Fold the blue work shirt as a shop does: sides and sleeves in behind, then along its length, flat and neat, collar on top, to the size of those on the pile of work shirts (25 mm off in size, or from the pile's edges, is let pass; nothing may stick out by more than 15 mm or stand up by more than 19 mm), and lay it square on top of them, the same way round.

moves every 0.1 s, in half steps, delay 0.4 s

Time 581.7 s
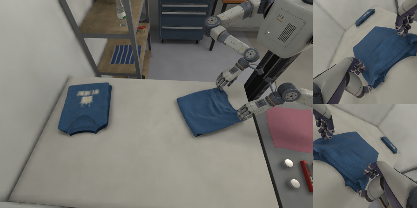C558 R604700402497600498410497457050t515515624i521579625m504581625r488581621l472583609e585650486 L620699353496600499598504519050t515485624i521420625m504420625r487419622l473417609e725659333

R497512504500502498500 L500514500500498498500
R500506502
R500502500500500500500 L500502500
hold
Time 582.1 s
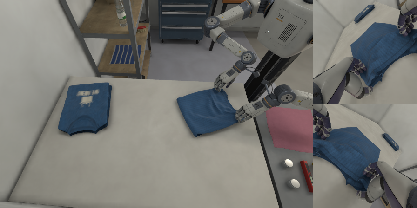C558 R603705403500600500409500459052t515513624i521580625m504580625r488581621l472583609e585651487 L620704353499600500598501521051t515486624i521420625m504419625r487419622l473417609e724660334

hold
hold
R496502501 L498500500
R491504502 L496500499
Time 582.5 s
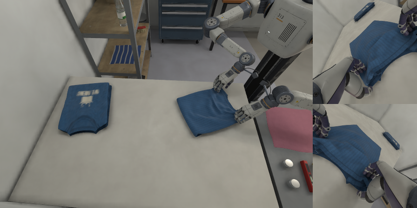C558 R602706404500600500409500459052t515513624i521580625m504580625r488581621l472583609e585652488 L620706353500600500598500522051t515486624i521420625m504419625r487419622l473417609e723661334

R485506503 L495502497500502500500
R483506503 L493502496
R485504503 L493502496
R489502504
hold
L500500500
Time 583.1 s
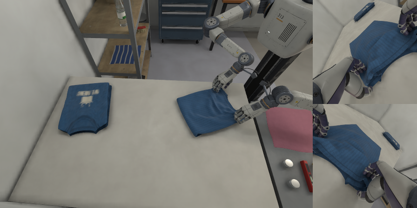C558 R600707404500600500409500459052t515513624i521580625m504580625r488581621l472583609e585652489 L619706353500600500598500521051t515486624i521420625m504419625r487419622l473417609e723661334

hold
hold
Rt500505500i500495500m500495500r500495500l500495500 Lt500495500i500505500m500505500r500505500l500504500
hold
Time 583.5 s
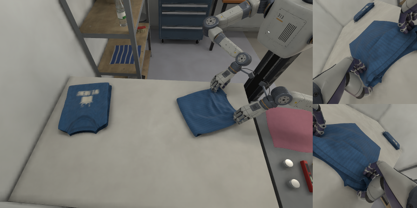C558 R598707405500600500409500459052t515513624i521580625m504580625r488581621l472583609e584652490 L618706353500600500598500521051t515486624i521420625m504420625r487419622l473417609e722662334

Rt500505500i500495500m500495500r500495500l500495500 Li500505500m500505500r500505500l500504500
Rt500504500i500495500m500495500r500495500l500495500 Lt500497500i500505500m500505500r500505500l500504500
Rt500504500i500495500m500495500r500495500l500495500 Lt500497500i500505500m500505500r500505500l500504500
Ri500495500m500495500r500495500l500495500 Lt500497500i500505500m500505500r500505500l500504500
Rt500504500i500495500m500495500r500495500l500495500 Lt500497500i500505500m500505500r500505500l500504500
Ri500495500m500495500r500495500l500495500 Lt500496500i500505500m500505500r500505500l500504500
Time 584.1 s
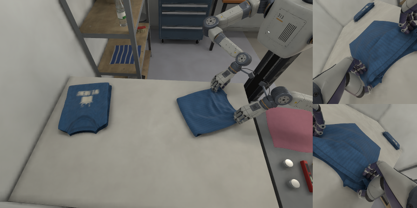C558 R598707405500600500409500459042t515518624i521575625m504575625r488576621l472578609e584652490 L618706353500600500598500521042t515482624i521425625m504425625r487424622l472421609e722662334

Rt500504500i500495500m500495500r500495500l500495500 Li500505500m500505500r500505500l500505500
Rt500504500i500495500m500495500r500495500l500495500 Lt500496500i500505500m500505500r500505500l500505500
Rt500504500i500495500m500495500r500495500l501495500 Lt500496500i500505500m500505500r500505500l500505500
Rt500504500i500495500m500495500r500495500l501495500 Lt500496500i500506500m500505500r500505500l500505500
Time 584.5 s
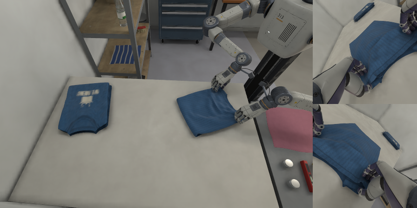C558 R598707405500600500409500459032t515522624i521569625m504569625r488570621l472571609e584652490 L618706353500600500598500521033t515479624i521431625m504431625r487430622l472426609e722662334

Rt500504500i500495500m500495500r500495500l500495500 Lt500496500i500506500m500505500r500505500l500505500
Rt499504500i500495500m500495500r500495500l500495500 Lt500496500i500506500m500505500r500505500l500506500
Rt499505500i500494500m500495500r500495500l500495500 Lt500496500i500506500m500505500r500505500l500506500
Rt500505500i500494500m500495500r500495500l500495500 Lt500496500i500507500m500505500r500506500l500506500
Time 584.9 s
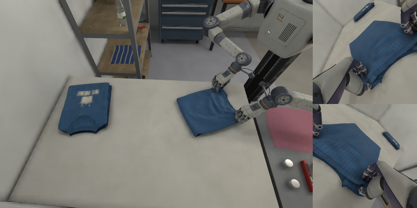C558 R598707405500600500409500459021t515527624i521563625m504563625r488563621l472565609e584652490 L618706353500600500598500521022t515474624i521437626m504437625r487437622l472433609e722662334

Rt500505500i500494500m500495500r500495500l500495500 Lt500495500i500507499m500506500r500506500l500506500
Rt500505500i500493499m500495500r500495500l500495500 Lt499495500i500508498m500506500r500506500l501506500
Rt500505500i500493499m500494500r500495500l500495500 Lt499495500m500506499r500506500l501506500
Rt500506500m500494500r500495500l500496500 Lt500495500l500506500
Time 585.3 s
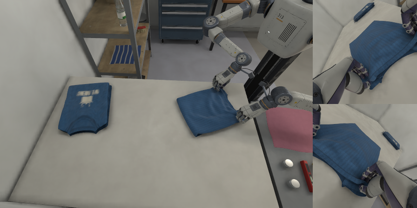C558 R598707405500600500409500459010t515531624i521557626m504556625r488557622l472558609e584652490 L618706353500600500598500521011t515469624i521444626m504444626r487443622l472440609e722662334

Rt500508499i499495498m500495499 Lt500493500m500503500
Rt501513496i499493497m500495497 Lt500492499
Rt503529488i498485493m501490494 Lt500491499i500502499
Rt505542478i497479489m502486492 Lt502482494i499510496m501504498
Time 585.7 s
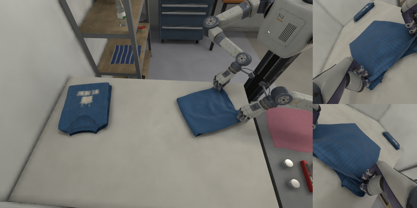C558 R598707405500600500409500459001t515535625i522551626m504551626r487551622l472552609e584652490 L618706353500600500598500521000t515465625i521450625m504451625r487451622l472447610e722662334

Rt506545476i497477488m502485492 Lt504468485i497519492m501508495
Lt506459475i496525487m501511493
Rt506544476 Lt506461477i495525487m502510494
hold
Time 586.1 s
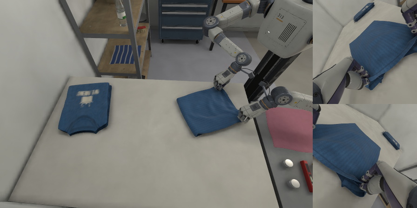C558 R598707405500600500409500459000t515535626i521548625m504550627r487547622l472549609e584652490 L618706353500600500598500521000t515462626i522449626m504453626r487453622l472451610e722662334

Rt506544476
hold
hold
hold
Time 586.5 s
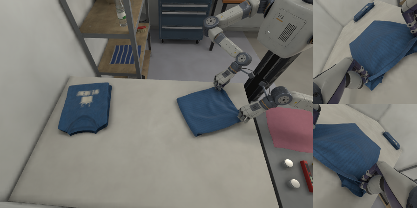C558 R598707405500600500409500459000t515536625i521549625m502549627r487547622l472549609e584652490 L618706353500600500598500521000t514455623i522450626m504454625r487453622l472451610e722662334

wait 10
R496496499500500502500 L496496499
R495490497499500504500 L495490497500500502500
R493482494497500504500 L491484496499500504500
R491476494497500504500 L489478496497500505500
R487472493497502505500 L487474495497500505500
R486470491496502507500t506542476 L487474495499500506500
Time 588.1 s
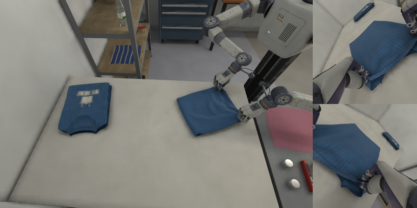C558 R597706405499600500409499459000t515538625i522549625m503548626r487547622l472549609e584651490 L617705352499600500598500521000t514455623i522450626m503455625r487453622l472451610e722662334

R486470491497500505500 L487474495499500506500
R489474494499500506500e495480495 L489476496499500506500
R491480494499500504500 L490482498499500506500
R495486495499500504500 L492488498
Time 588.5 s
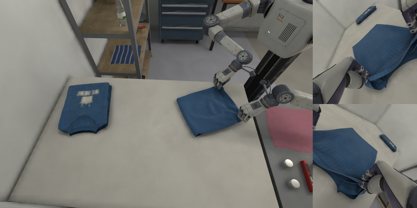C558 R595702403496600498409495460000t515538625i522549625m503548626r487547622l472549609e584650490 L615701351496600498598504521000t514455623i522450626m503455625r487453622l472451610e721661334

R496492497 L496492499
R498498500
L500500500
hold
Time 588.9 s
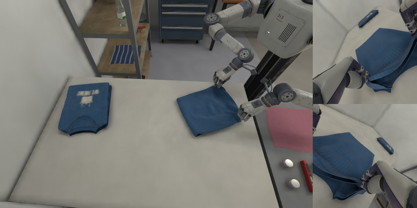C558 R593697402492600497409492460000t515538625i522549625m503548626r487547622l472549609e583646489 L613696351492600498598508520000t513455623i522450626m503455625r487453622l472451610e720661334

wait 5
R504504501 L502506500500500502500
R505510503498500502500 L506510501499500504500
R509516504497498505500 L510516502499500506500
R511520504496500507500 L512518502498498508500
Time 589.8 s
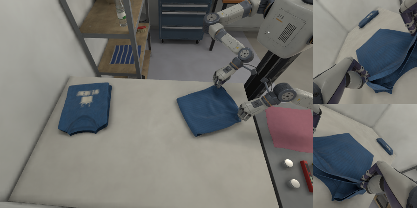C558 R592696401491600497409491460000t515538625i522549625m503548626r487547622l472549609e583646488 L612696350492600498598508520000t513455623i522450626m503455625r487453622l472451610e719661334

R515524505496500507500 L514522503500498508500
R515526505496500507500 L516526503500500510500
R513526505496500507500 L516524503498500510500e528492502
R514522503497500505500 L513522505498500508500
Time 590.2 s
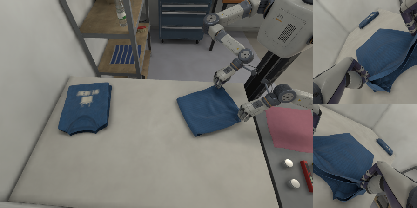C558 R594699402488599495409487460000t515538625i522549625m503548626r487547622l472549609e583648489 L614699351488599497597513521000t513455623i522450626m503455625r487453622l472451610e723661334

R511518504497498505500 L509518504499500506500
R505512503 L506512501499500504500
R502508500500500502500 L504506501
R502504500
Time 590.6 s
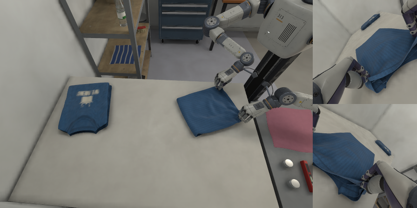C558 R597704403484598492410482460000t515538625i522549625m503548626r487547622l472549609e584651488 L616703351482598496596519521000t513454623i522450626m503455625r487453622l472451610e728660335

hold
hold
Rt506541477i496477488m503488493 Lt507466480l500499500
Rt504530485i498486493m502496495r499505501l499505501 Lt505478488i497514493m501502497r500494500l499495500
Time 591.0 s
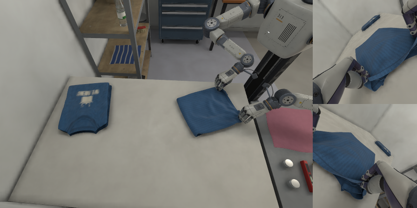C558 R598706403481598491411479460000t515538625i522549625m503548626r487547622l472549609e585653488 L618705352480598496596521521000t513454623i522450626m503455625r487453622l472451610e731660335

Rt502506496i499506500m501511500r500511500l499512501 Lt502502499i499496499m500489500r500487500l498484501
Rt501487500i500517500m500517500r499519500l500518500 Lt501520502i499487500m500479501r499480500l500478501
Rt501483501i502517501m501513500r500514500 Lt502524502i498482500m500485501r500484500l501485500
Rt500483501i501514499m501513499r501509500l501506499 Lt502522501i498483499m501488500l502494499
Rt500493500i501505499m501507500r501505500l501505499 Lt501507500i499492500m501494500r501496500l501498499
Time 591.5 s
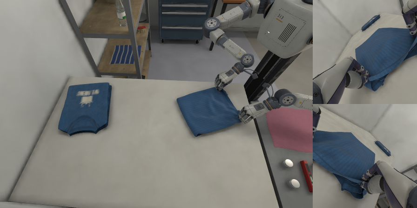C558 R598706403481598491411479460000t514540624i519551626m503550625r487550622l471552610e585653488 L618705352480598496596521520000t514454623i523450626m503453625r487450622l471448610e731660335

Rt500499500m500503500 Li500499500
Ri500499500 Lt500498500
hold
Lt499499500
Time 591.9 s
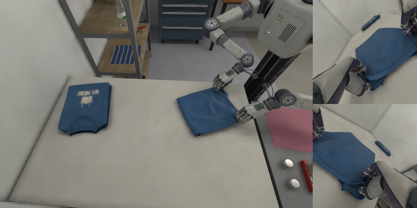C558 R598706403481598491411479460029t515524624i521569625m504568625r487567622l472567609e585653488 L618705352480598496596521521030t515477624i521430625m504434625r487432622l472430610e731660335

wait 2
R506492501500498500500t500495500i500505500m500505500r500505500l500505500e496488499 L504492501500502500500t500505500i500495500m500495500r500495500l500494500
R509484504500496498500 L510484502500506498500
R513480507502494498500l500504500 L512480502500506498500
R511480506502494498500 L512480502500506498500
R509480504500494498500 L510480502500508498500
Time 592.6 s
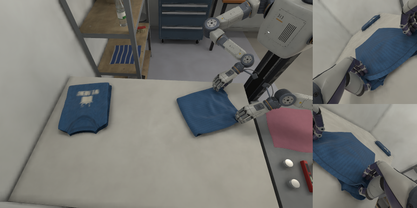C558 R598706403481598491411479460029t515524624i521569625m504569625r488569622l472571609e585653488 L618705352480598496596521521029t515476624i521431625m504431625r488430622l472429609e731660335

R509482504500492498500 L508482500500508498500
R507482504502490498500 L504484501501510496500
R504484501502488498500 L502486500499512496500
R500488500504482499500 L500488498496518497500
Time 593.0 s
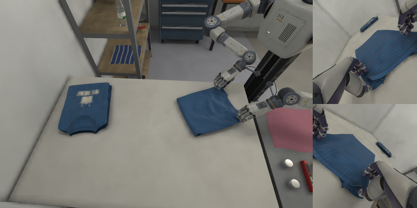C558 R600702404483598491412481456038t515520624i521573625m504574625r488574622l472576609e584650488 L620702353481598497597520517039t515480624i521426625m504426625r488425622l472423610e733656334

R498490500506476501500 L498490498496526499500
R494490499506470501500e489472522 L495492497494532499500
R493490496506468501500e489470524 L491492494492534498500
R489490496507468504500e489472526 L487492491492534498500
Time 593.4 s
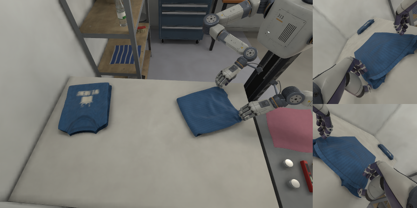C558 R602698405484598491415482450039t515520624i521573625m504574625r488574622l472576609e583648490 L621698353483598498598517509039t515481624i521426625m504426625r488425622l472423610e733652333

R487492495507466504500e491474527 L484490491495536497500
R483492494506466501500e490470531 L480492490495538497500
R479492494506466501500e492472527 L476492487492538498500
R475492493508466502500 L473494484492536498500
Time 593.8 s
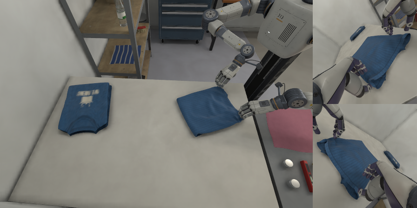C558 R601696405485599493428484433039t515520624i521573625m504574625r488574622l472576609e581642495 L620696352483599497598516487039t515481624i521426625m504426625r488425622l472423610e732650332

R473494491508466502500 L471494482492536498500
R470494488506468501500 L467496481492536498500
R466494489506470501500 L463496480492534498500
R464496489505470503500 L461496480492532498500
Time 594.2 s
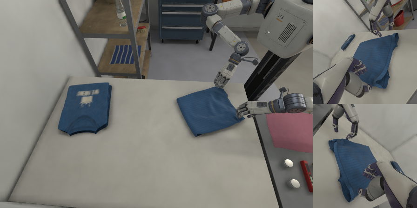C558 R597695403485599494448487416039t515520624i521573625m504574625r488574622l472576609e579636500 L616694350484599497591513460039t515481624i521426625m504426625r488425622l472423610e726651331

R464496489505470503500 L461496480494530499500
R464496487506474501500 L461496480494528499500
R464498487504476501500 L461498480494526499500
R464498487504476501500 L461498482494524499500
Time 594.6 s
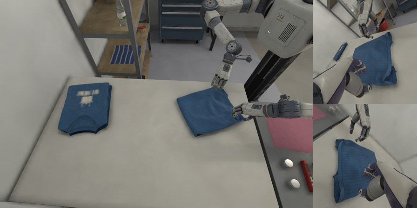C558 R590693401484599496473492404039t515520624i521573625m504574625r488574622l472576609e578630504 L608693345484599495575509434039t515481624i521426625m504426625r488425622l472423610e710656332

R464498487504478501500 L461500482494524499500
R464496487504480503500 L463498482494522499500
R466498487504482503500 L463498482494520499500
R468500487504482501500e504496482 L465500483496518499500
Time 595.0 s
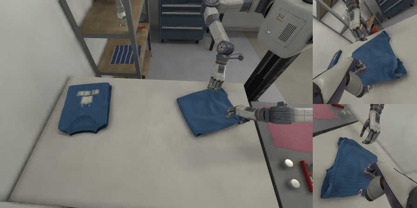C558 R583693398484599497490495401039t515520624i521573625m504574625r488574622l472576609e578626503 L601692341484599495561506421039t515481624i521426625m504426625r488425622l472423610e700657333

R469502490504482501500e503498486 L467500483496516499500
R479500494 L482500490496510499500
hold
hold
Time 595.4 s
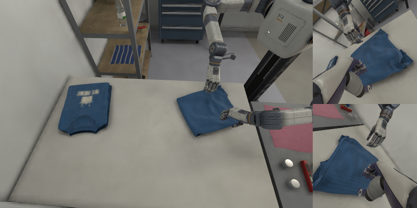C558 R575692395483599498507499400039t515520624i521573625m504574625r488574622l472576609e578625499 L591692337484599494546502411039t515481624i521426625m504426625r488425622l472423610e682654337

hold
B501499500
L498502500 B508495502
B521487506
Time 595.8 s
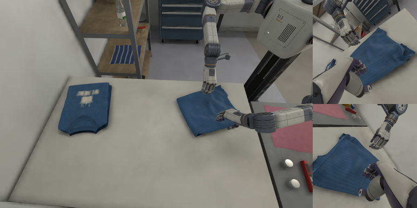C558 R571692394483599498513500401039t515520624i521573625m504574625r488574622l472576609e579625498 L588692335484598493540500408039t515481624i521426625m504426625r488425622l472423610e678653339

B534479509
L490504500500500498500 B541476511
B540476510
B530481508
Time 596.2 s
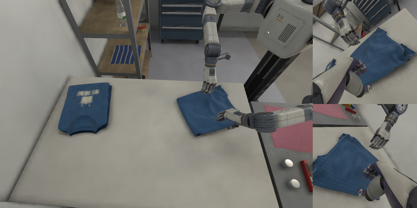C558 R570692394482598498513500401039t515520624i521573625m504574625r488574622l472576609e574625498 L587692335484598493541500409039t515481624i521426625m504426625r488425622l472423610e675653339

B516489505
hold
hold
hold
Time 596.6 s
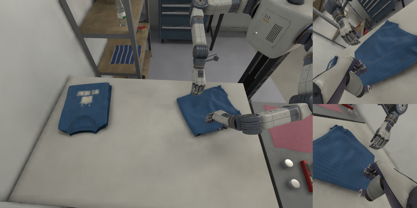C558 R551693391483599497516500401039t515520624i521573625m504574625r488574622l472576609e554625495 L569693332485599493543500410039t515481624i521426625m504426625r488425622l472423610e659653339

hold
hold
hold
hold
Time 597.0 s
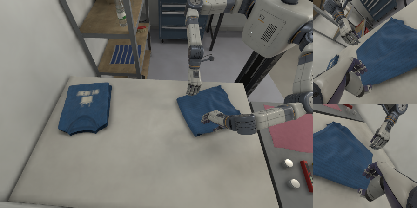C558 R550692391483598497517500401039t515520624i521573625m504574625r488574622l472576609e553625495 L569692332484598493544500410039t515481624i521426625m504426625r488425622l472423610e658653340

hold
hold
Rt500499500i500501500m500501500r500501500l500501500 Lt500501500i500499500m500498500r500499500l500499500
R500508500t500496500i500504500m500504500r500504500l500504500 L500508500t500504500i500496500m500496500r500496500l500497500
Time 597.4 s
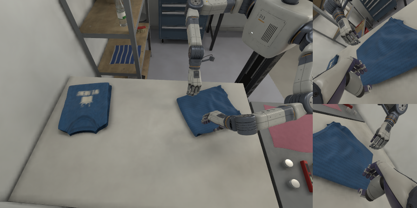C558 R549692391483599497517500401039t515520624i521573625m504574625r488574622l472576609e553625495 L568692332485599493544500410039t515481624i521426625m504426625r488425622l472423609e658653339

R502516500 L502516500
R504526503 L504526501t500502500
R504530503 L504530501
R504536503 L504536503
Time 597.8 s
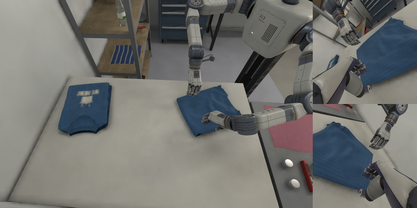C558 R549692391483598497517500401040t515519624i521574625m504574625r488575622l472577609e553625495 L568692332484599493544500410041t515481624i521425625m504425625r488425622l472423610e658653340

R504540503 L504540503
R504540503 L504538501
R504534503 L504534501
R504528503 L504526501
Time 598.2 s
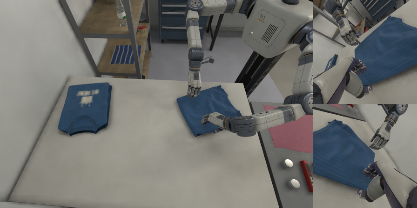C558 R550698391483598497517500401046t515516624i521577625m504578625r488578622l472580609e553629495 L569698332485599493544500410047t515484624i521422625m504422625r488422622l472420610e659656340

R502520500500498500500e501502494 L504520501
R502510500e501500496
R500502500 L500504500
hold
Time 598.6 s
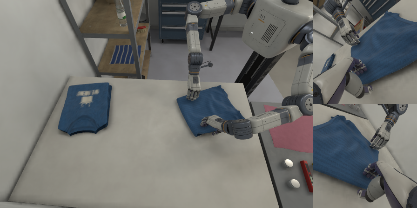C558 R551705392483599497517500401046t515516624i521577625m504578625r488578622l472580609e553632494 L570705333485599493544500410047t515484624i521422625m504422625r488422622l472420610e660659341

hold
R500500498t500506500i500496500m500495500r500494500l500494500 L500502502t500495500i500505500m500505500r500505500l500504500
hold
R501500496t500506500i500496500m500495500r500494500l500494500 L499502504t500495500i500505500m500505500r500506500l500504500
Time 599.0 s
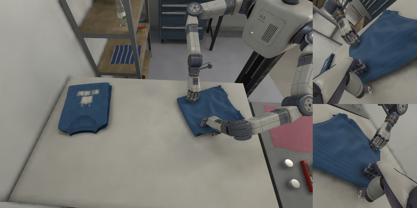C558 R551708392483599497518500402046t515516624i521577625m504578625r488578622l472580609e553633494 L570708333484599493544500410047t515484624i521422625m504422625r488422622l472420610e660660341

R501502496t500504500i500496500m500495500r500494500l500494500 Lt500496500i500505500m500505500r500506500l500504500
R501502496t500504500i500496500m500495500r500494500l500494500 L500500502t500497500m500505500r500506500l500504500
R501500496t500504500i500496500m500495500r500494500l500495500 L500500502t500497500i500505500m500505500r500506500l500504500
R501500496t500504500i500496500m500495500r500494500l500495500 L500502502t500497500i500505500m500505500r500506500l500505500
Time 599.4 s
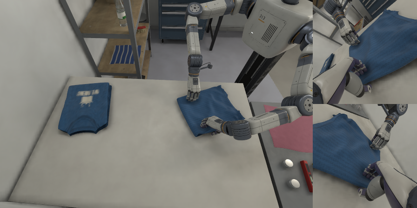C558 R551708391483599497518500402037t515522624i521574625m504573625r488572622l472574609e553633493 L570708333484599493544500410037t515479624i521426625m504427625r488427622l472424610e660660342

Rt500504500i500496500m500495500r500494500l500495500 L498502502t500496500i500505500m500505500r500506500l500505500
R500502498t500505500i500496500m500495500r500494500l500495500 Lt500496500i500505500m500505500r500506500l501506500
Rt500505500i500496500m500495500r500494499l500495500 Lt500496500i500506500m500505500r500506500l501506500
Rt500505500i500496500m500495500r500494499l500495500 L500502500t500496500i500506500m500506500r500506500l500506500
